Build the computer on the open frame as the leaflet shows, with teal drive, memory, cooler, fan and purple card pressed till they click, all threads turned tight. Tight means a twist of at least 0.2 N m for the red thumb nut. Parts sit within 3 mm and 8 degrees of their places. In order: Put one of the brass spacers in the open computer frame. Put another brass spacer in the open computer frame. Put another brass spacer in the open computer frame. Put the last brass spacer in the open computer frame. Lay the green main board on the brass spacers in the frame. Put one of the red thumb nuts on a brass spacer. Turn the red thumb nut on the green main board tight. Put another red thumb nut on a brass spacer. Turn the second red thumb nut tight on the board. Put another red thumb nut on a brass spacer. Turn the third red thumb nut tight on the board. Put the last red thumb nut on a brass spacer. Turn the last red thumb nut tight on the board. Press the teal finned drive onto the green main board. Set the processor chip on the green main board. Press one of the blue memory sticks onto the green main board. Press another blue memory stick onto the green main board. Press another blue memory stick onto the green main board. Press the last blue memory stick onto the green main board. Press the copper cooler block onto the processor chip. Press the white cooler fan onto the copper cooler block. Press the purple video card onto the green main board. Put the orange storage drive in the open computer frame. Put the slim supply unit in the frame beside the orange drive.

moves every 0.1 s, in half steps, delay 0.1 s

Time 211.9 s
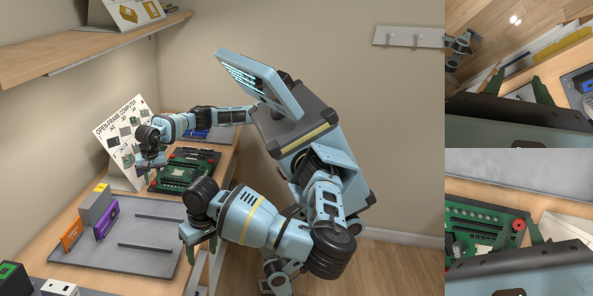C530 R434689504500600500406500466034e479643567 L489672399499600500418499442058e559631370

R500500500500384500500
R500500500500384500500
R500500500500384500500
R500500500500384500500
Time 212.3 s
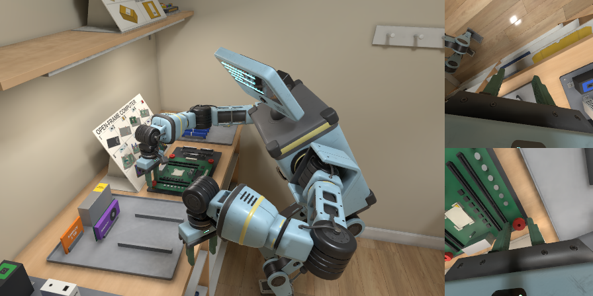C530 R434689504500600500465500406034e478642567 L489672399499600500418499442058e559631370

R500500500500386500500
R500500500500386500500
R500500500500384500500
R500500500500384500500
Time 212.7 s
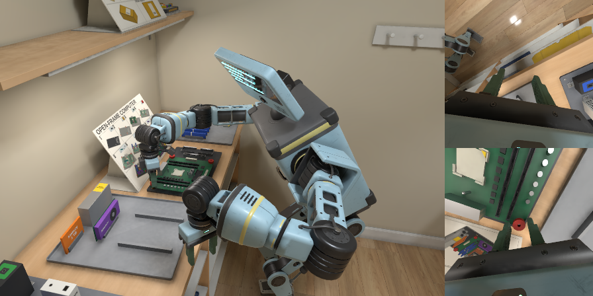C530 R434689504500600500547500412034e478641567 L489672399499600500418499442058e559631370

R500500500500384500500
R500498500500386500500
R500498500500384500500
R500500500500384500500
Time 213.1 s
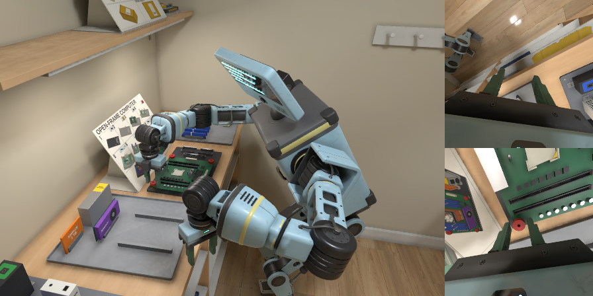C530 R434689504500600500598500478034e478640568 L489672399499600500418499442058e559631370

R500502500500384500500
R500500500500386500500
R500500500500386500500
R500500500500384500500
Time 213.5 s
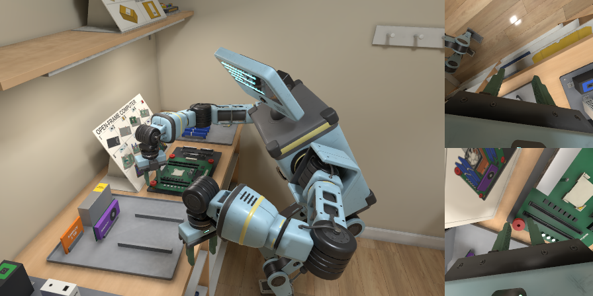C530 R434689504500600500580500559034e478640568 L489672399499600500418499442058e559631370

R500500500500384500500
R500500500500384500500
R500500500500386500500
R500500500502386501500
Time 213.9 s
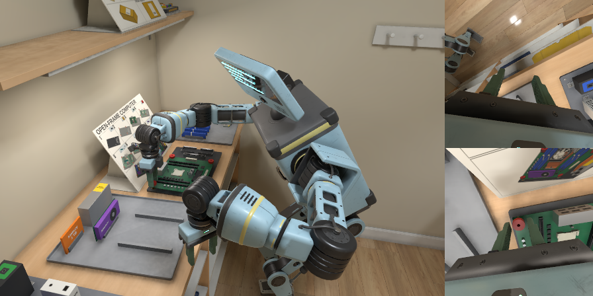C530 R434689504500600500507500600034e478639568 L489672399499600500418499442058e559631370

R500500500502386501466
R500500500500418500500
R500500500500464500500
hold
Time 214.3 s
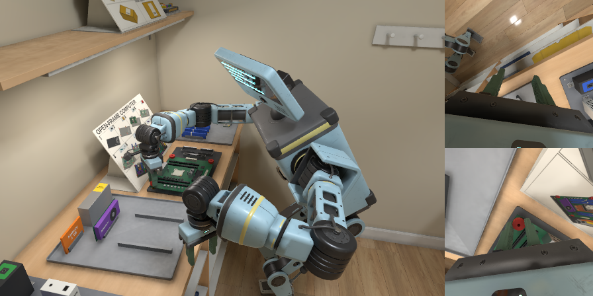C530 R434689504500600500443500582024e478639568 L489672399499600500418499442058e559631370

R500500500500502500500
R500500500500536500500
R499500502500580500500
R499500502500608500500
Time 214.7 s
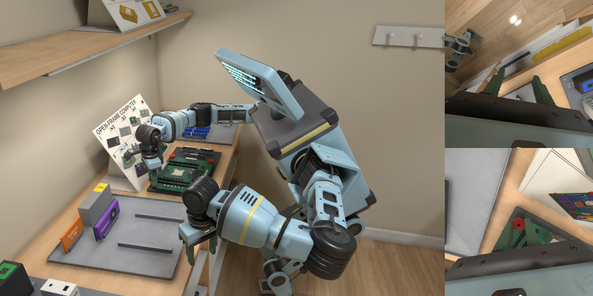C530 R434689504500600500458500591024e478639568 L489672399499600500418499442058e559631370

R499500502500616500500
R499500502500616500500
R499500502500616500500
R499500502498616499500
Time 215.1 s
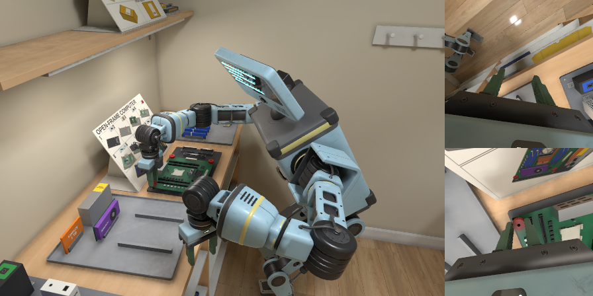C530 R434689504500600501540499592024e478640568 L489672399499600500418499442058e559631370

R499500502498616499500
R499500502500614500500
R499500502500616500500
R499500502500616500500
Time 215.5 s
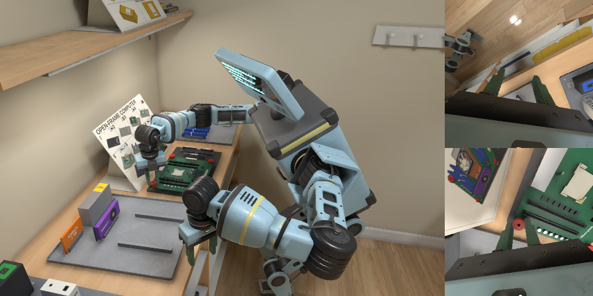C530 R434689504501600500595499530024e478640567 L489672399499600500418499442058e559631370

R501500503502616501500
R501500503502616501500
R501500503500616500500
R501500503500616500500
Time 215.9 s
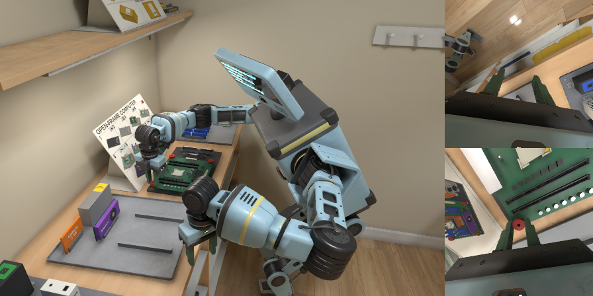C530 R434689504500600500585500448024e478641567 L488672399499600500418499442058e559631370

R502500501500616500500
R502500501500616500500
R502500501501614498500
R502500501501614498500
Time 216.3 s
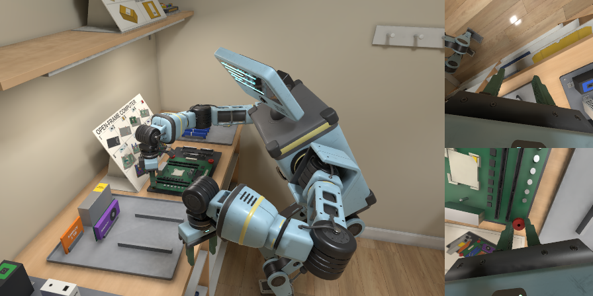C530 R434689504500600500506500400024e478642568 L488672399499600500418499442058e559631370

R502500501500616500500
R502500501500616500500
R502500501500616500500e501496503
R500500500500616500500
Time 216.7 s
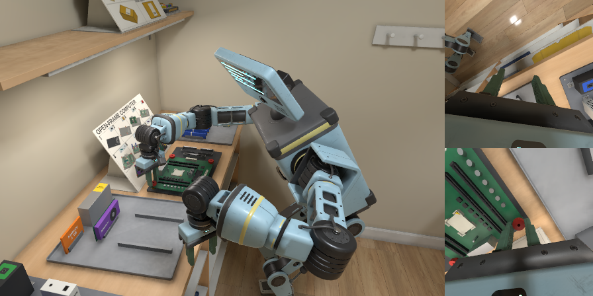C530 R434689504500600500436500423024e478642567 L488672399499600500418499442058e559631370

R500500500498616499500
R500500500498616499500
R500500500500590500500
R500500500500544500500
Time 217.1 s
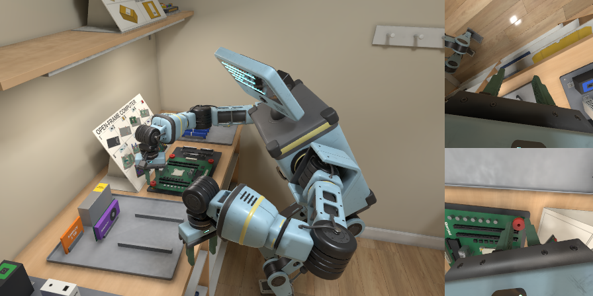C530 R434689504500600500400500496024e479642567 L489672399499600500418499442058e559630370

hold
hold
R500500500500500500510
hold
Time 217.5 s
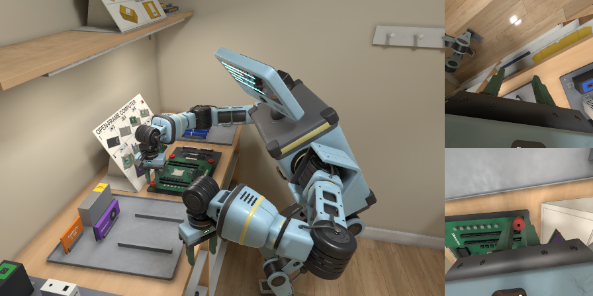C530 R434689504500600500400500507027e479642567 L489672399499600500418499442058e559630370

hold
hold
R500500500500492500500
R500500500500452500500
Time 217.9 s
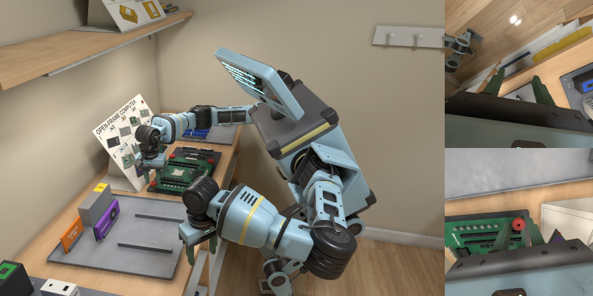C530 R434689504500600500400500507034e479642567 L489672399499600500418499442058e559630370

R500500500500410500500
R500500500500388500500
R500500500500386500500
R500500500500386500500
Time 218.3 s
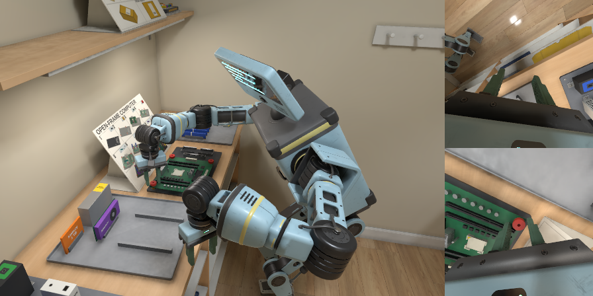C530 R434689504500600500423500436034e478642567 L489672399499600500418499442058e559630370

R500500500500384500500
R500500500500384500500
R500500500500384500500
R500500500500384500500
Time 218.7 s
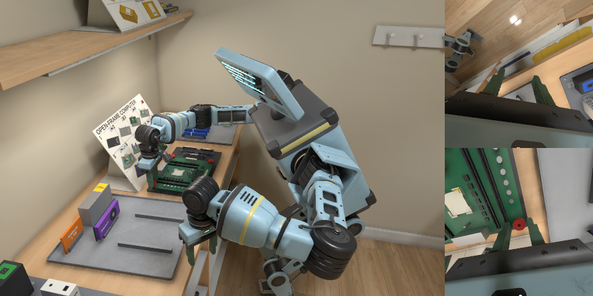C530 R434689504500600500487500401034e478641567 L489672399499600500418499442058e559630370

R500500500500384500500
R500500500500386500500
R500500500500386500500
R500500500500384500500
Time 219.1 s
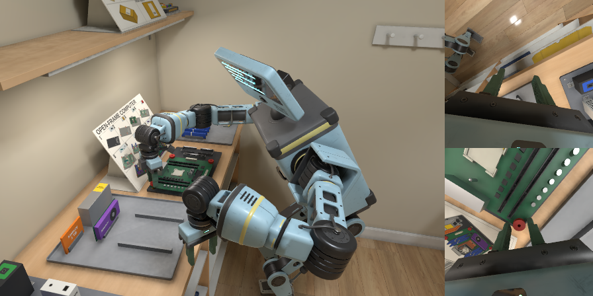C530 R434690504500600500567500425034e478640567 L489672399499600500418499442058e559630370

R500500500500384500500
R500500500500384500500
R500500500500384500500
R500500500500386500500
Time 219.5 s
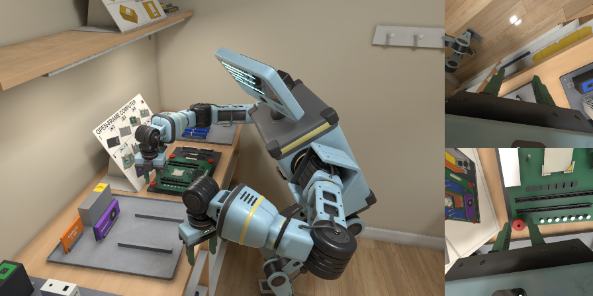C530 R434689504500600501600500502034e478640567 L489672399499600500418499442058e559630370

R500500500500386500500
R500500500500384500500
R500500500500384500500
R500500500500384500500
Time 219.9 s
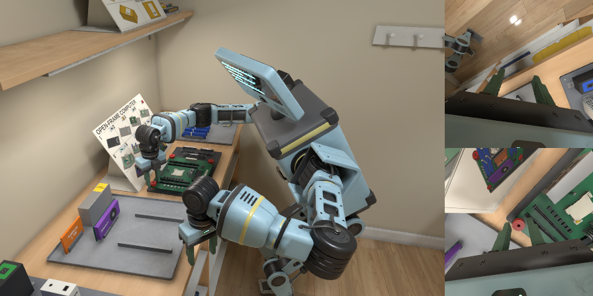C530 R434689504500600500555500583034e478639568 L489672399499600500418499442058e559630370

R500500500500386500500
R500500500500386500500
R500500500500384500500
R500500500500388500466
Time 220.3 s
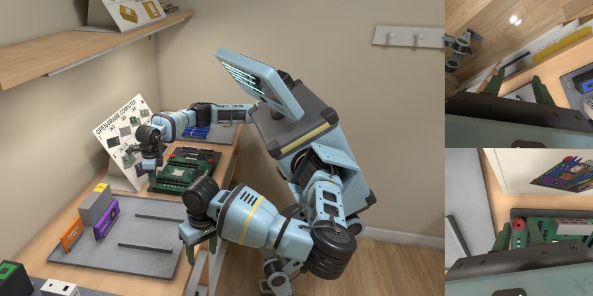C530 R434689504500600500474500596034e478639568 L489672399499600500418499442058e559630370

R500500500502424501500
R499500502502468501500
hold
R500500500500504500500
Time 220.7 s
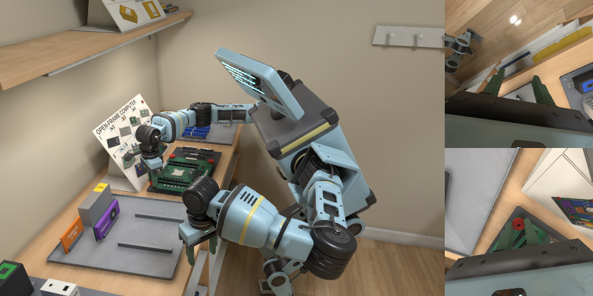C530 R434689504500600500442500582023e478639568 L489672399499600500418499442058e559630370

R500500500500540500500
R500500500500584500500
R499500502500608500500
R499500502500614500500
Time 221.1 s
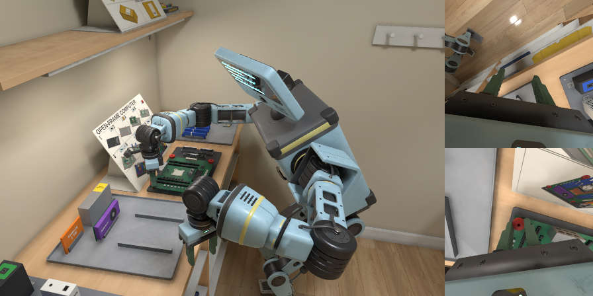C530 R434689504500600500480500598023e478639568 L489672399499600500418499442058e559630370

R499500502500616500500
R499500502500616500500
R499500502500616500500
R499500502500616500500
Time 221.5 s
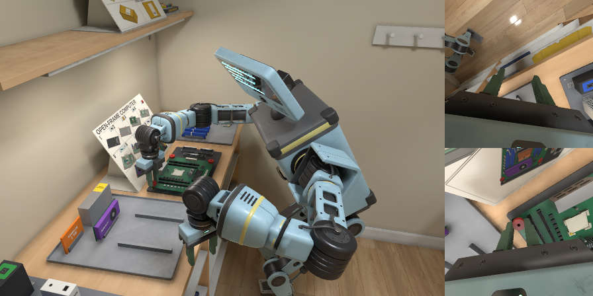C530 R434689504500600501569499573023e478640567 L489672399499600500418499442058e559630370

R499500502500616500500
R499500502500614500500
R501500503499616502500
R501500503499616502500
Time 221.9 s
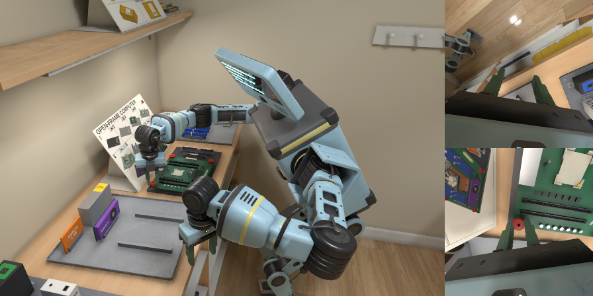C530 R434690504500600500600500496023e478640567 L489672399499600500418499442058e559630370

R501500503500616500500
R501500503500616500500
R501500503500616500500
R501500503500616500500
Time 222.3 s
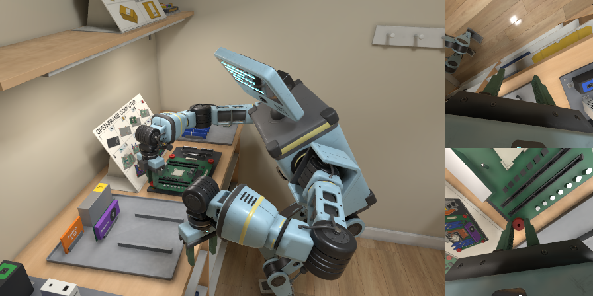C530 R434690504500600500570500429023e478641568 L489672399499600500418499442058e559630370

R502500501500614500500
R502500501500614500500
R502500501500616500500
R502500501498616499500
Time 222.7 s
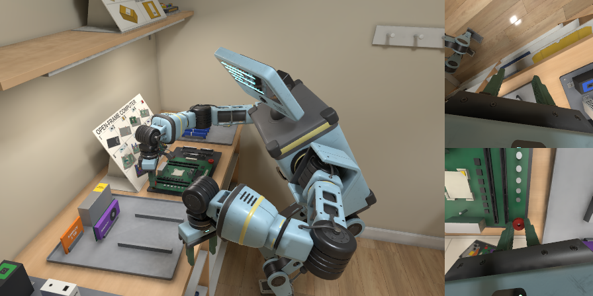C530 R434690504500600500493500400023e478641567 L488672399499600500418499442058e559630370

R502500501498616499500
R502500501498616499500
R500500500498616499500
R500500500500616500500
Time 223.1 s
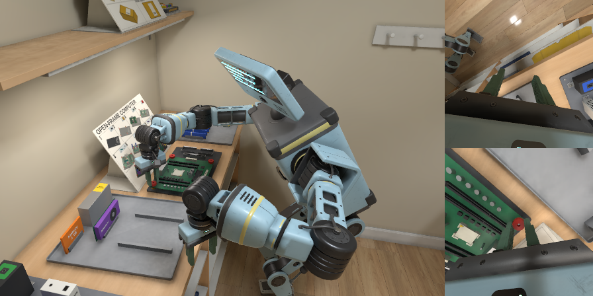C530 R434690504500600500420500441023e479642567 L489672399499600500418499442058e559630370

R500500500500614500500
R500500500500586500500
R500500500500540500500
hold
